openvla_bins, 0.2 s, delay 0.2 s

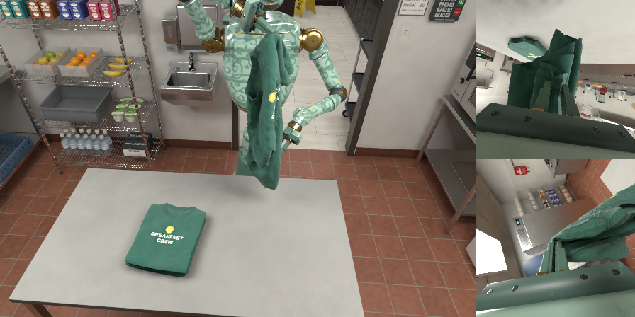R 111 -433 1140, 69 68 -23, -27 54 80, 2. L 188 -36 1564, -57 80 -18, 75 43 -50, 21. Base. Camera 1297, 0 -75 -66

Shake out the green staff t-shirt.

128 128 128 128 128 128 0 128 128 128 128 128 128 18 128 128 128
